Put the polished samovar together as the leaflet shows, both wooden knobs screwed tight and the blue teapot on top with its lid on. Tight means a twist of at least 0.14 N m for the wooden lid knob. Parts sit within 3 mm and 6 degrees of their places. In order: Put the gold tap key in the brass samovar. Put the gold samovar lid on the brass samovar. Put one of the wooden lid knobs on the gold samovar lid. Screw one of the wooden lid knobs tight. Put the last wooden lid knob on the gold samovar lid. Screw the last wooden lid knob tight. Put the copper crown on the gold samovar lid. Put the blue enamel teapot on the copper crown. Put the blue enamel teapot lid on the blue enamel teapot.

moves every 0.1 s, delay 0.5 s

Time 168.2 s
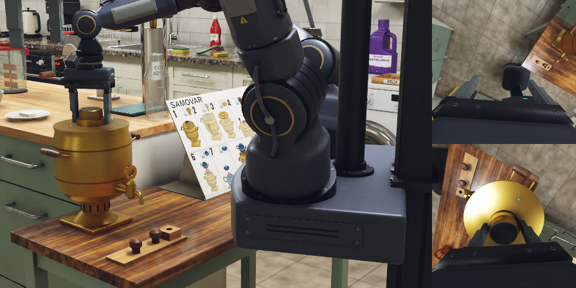C514 R425581632500600499401500516069e500501643 L428525514500600500527500596110e499466480

hold
R501497500
R501486500
R501475497
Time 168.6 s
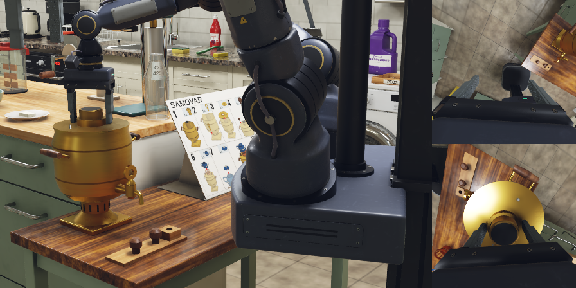C514 R425581632500600500401500516082e500501643 L428525514500600500527500596110e499466480

R497472484
R494477469
R493489454
R496503445500501500500
R504517443
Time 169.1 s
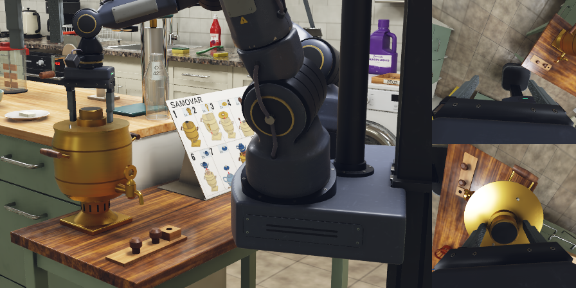C514 R425579632499600500401499516082e501500642 L428525514500600500527500596110e499466480

R512525450500501500500
R520533458e493504494
R527539466499501500500
R532542476
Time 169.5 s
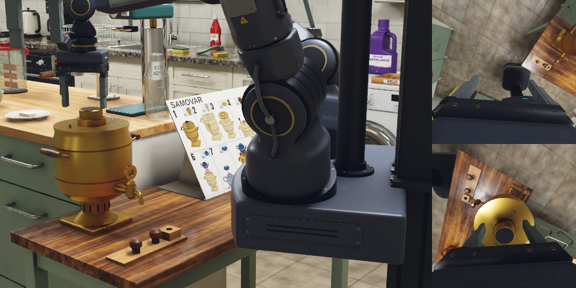C514 R422570621499600500401499516082e498497636 L428525514500600500527500596110e499466480

R536544484499501500500
R538545491500502500500
R539545497
R539544502
